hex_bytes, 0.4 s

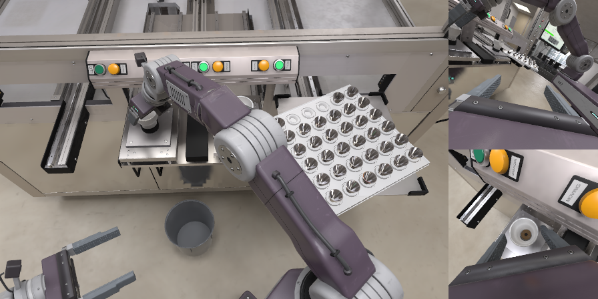R -222 638 535, -39 85 35, 67 0 75, 86. L -223 649 145, 86 14 48, 50 -25 -83, 110. Camera 1632, 0 84 54, 100 0 0

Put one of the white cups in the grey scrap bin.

8297FE89680080080037E8037FB801800800800000
